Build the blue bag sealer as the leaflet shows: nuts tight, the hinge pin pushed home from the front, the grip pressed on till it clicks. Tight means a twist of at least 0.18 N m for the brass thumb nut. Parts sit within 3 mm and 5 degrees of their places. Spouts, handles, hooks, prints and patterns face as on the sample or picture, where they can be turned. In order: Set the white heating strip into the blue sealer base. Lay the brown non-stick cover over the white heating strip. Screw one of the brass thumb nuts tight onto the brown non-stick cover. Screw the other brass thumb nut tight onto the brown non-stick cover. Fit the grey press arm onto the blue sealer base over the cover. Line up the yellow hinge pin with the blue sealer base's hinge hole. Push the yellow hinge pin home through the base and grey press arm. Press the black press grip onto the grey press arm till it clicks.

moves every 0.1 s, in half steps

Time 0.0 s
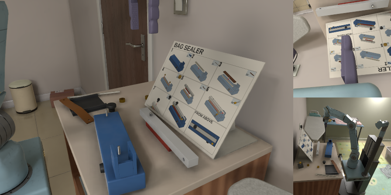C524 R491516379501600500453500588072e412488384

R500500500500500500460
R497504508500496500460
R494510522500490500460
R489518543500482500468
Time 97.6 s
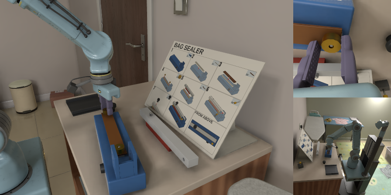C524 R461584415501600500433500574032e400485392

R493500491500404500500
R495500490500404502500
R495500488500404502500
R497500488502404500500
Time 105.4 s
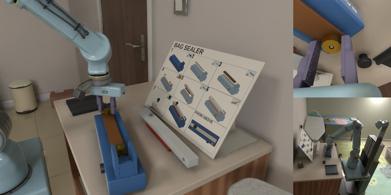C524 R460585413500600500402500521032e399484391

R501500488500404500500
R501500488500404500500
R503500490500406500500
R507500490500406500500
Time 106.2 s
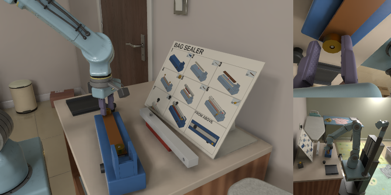C524 R462585410500600500461500408032e400485390

hold
R500500500
hold
R498500500500514500468
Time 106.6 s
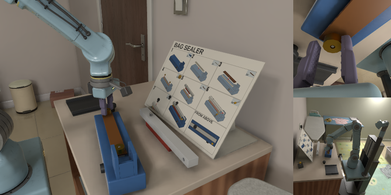C524 R462585410500600500466500406032e400485390

R498498502500538500500
R496498504498562500500
R496498506498582500500
R496498506500586500500
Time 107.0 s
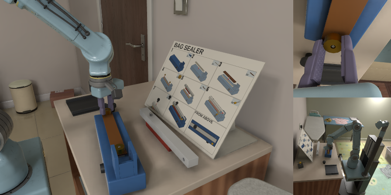C524 R462585410500600500430500429024e400485390

R498498506500566500500
R500498504498544500500
R500498502498534500500
R500498502500532500500
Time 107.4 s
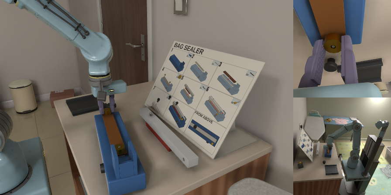C524 R461585411500600500408500461024e399485391

R500498502500530500500
R500498502500530500500
R500500504500540500500
R500504506498564500500
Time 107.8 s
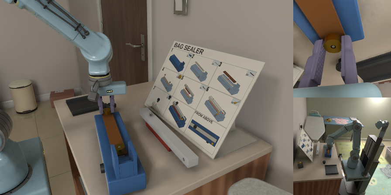C524 R461585412500600500401500486024e399485391

R501508508498584500500
R503512508498594500500
R505516508498594500500
R506518506498580500500
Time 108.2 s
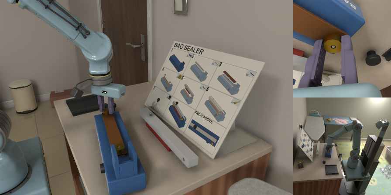C524 R461585414500600500414500551024e400485392

R504518504500554500500
R504518502500536502500
R504516500500532502500
R504516500500532502500
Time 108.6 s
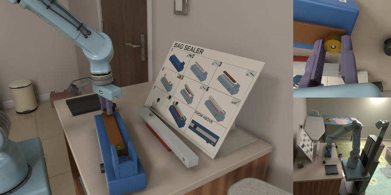C524 R462585415501600500436501577024e400485393

R504516500500532502500
R504516500500538502500
R508516501500560502500
R510516501500586500500
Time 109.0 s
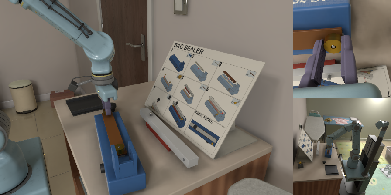C524 R462585415501600500465500594024e401485393

R512516501500598500500
R512516499498602502500
R510516497500604502500
R510516495500604500500
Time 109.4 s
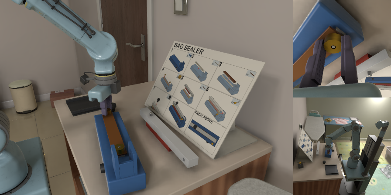C524 R465585415501600500539500592023e402485395

R511516493500604500500
R509516491500604500500
R507516490500606500500
R505516488500604500500
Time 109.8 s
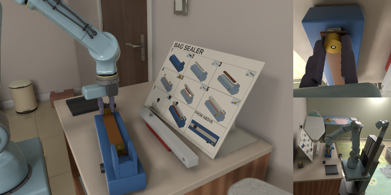C524 R466585414500600500593500536023e403486396

R503516488498602500500
R501516488498604500500
R499516488498606500500
R497516490498604500500
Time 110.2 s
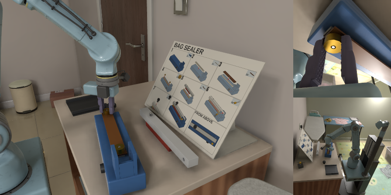C524 R466585412500600500592500460023e403486397

R495516490498604500500
R493516491498602500500
R492516493498592500500
R496512496498558500500
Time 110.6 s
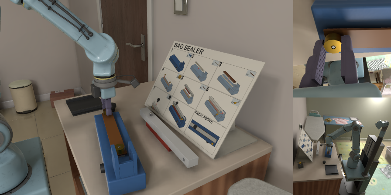C524 R465585410500600501540501408023e401485397

R498510496
R500506498
R500504498498500500500
R500500498
R500498498
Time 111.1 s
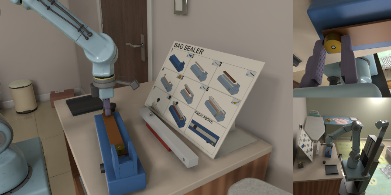C524 R465585410500600501531501405023e400485396

R500496498
hold
hold
R502496496498500500510
R502496494498496500509
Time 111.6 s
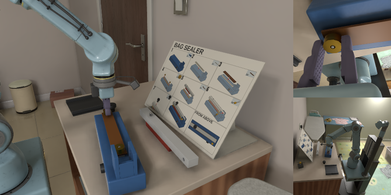C524 R465585409500600500532500405030e400485396

R504498496500472500500
R506502500500444500500
R508502505500422500500
R509500509500408502500
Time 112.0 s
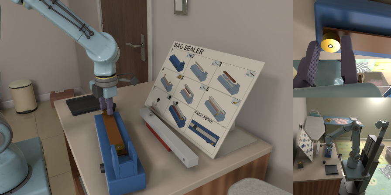C524 R466585410501600500570500429032e401485396

R507500511500400502500
R505502512500396500500
R503502512502396500500
R503500512500398500500
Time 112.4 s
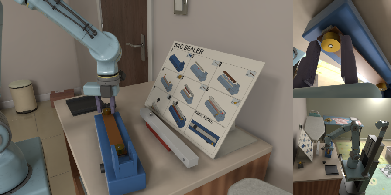C524 R467585412500600500600500499032e403486397

R499500514500398500500
R495500514500398502500
R493500510500396502500
R491500509502396500500
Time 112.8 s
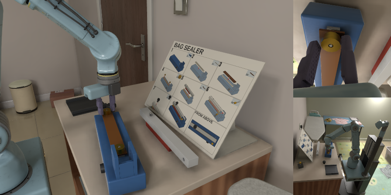C524 R466585415500600500572500569032e403486396

R489500507502396500500
R490502505500396500500
R488500503500396500500
R486500501500396500500
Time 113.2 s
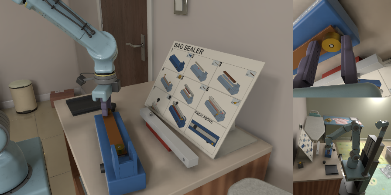C524 R464585416500600500502500600032e402485395

R486500499500396500500
R488500497500398500500
R490500495500402500500
R491500491500402502500
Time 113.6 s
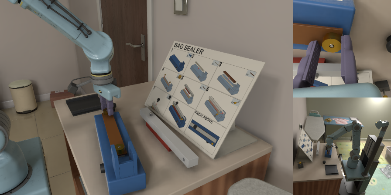C524 R461585415500600500432501573032e400485393

R491500489502402502500
R495500490502404500500
R497500490500404500500
R499500490500406500500
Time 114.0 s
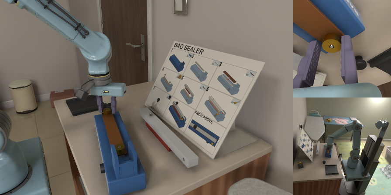C524 R460585413500600499400500509032e399485392

R501500488502406500500
R503500488502404500500
R505500488500406500500
R505500490500406500500
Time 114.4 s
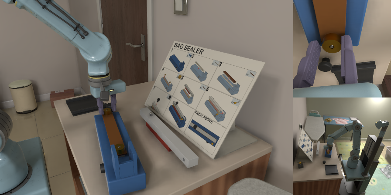C524 R461585410500600500419500442032e399484391

R509500493502406500500
R510500495502406500500
R508500497500430500500
R504500500500468500500
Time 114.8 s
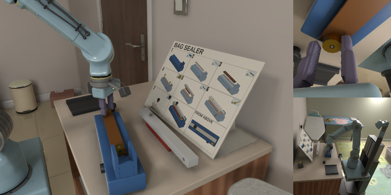C524 R462585409501600500464500407032e400485390

hold
hold
R500500500500506500468
R498500502498528502500
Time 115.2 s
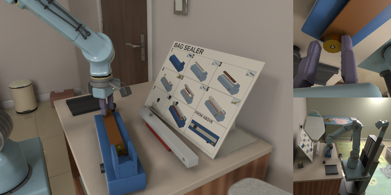C524 R463585410500600500461500408028e400485390

R496500504498554502500
R494500506498576500500
R493500508498590500500
R495500508498594500500
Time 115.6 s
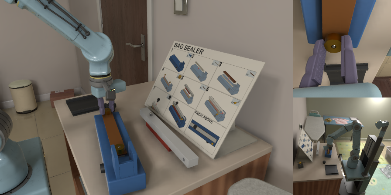C524 R461585411499600500416499446023e400485391

R495500510498594500500
R497502510498594500500
R499506510498594500500
R501510510496594500500
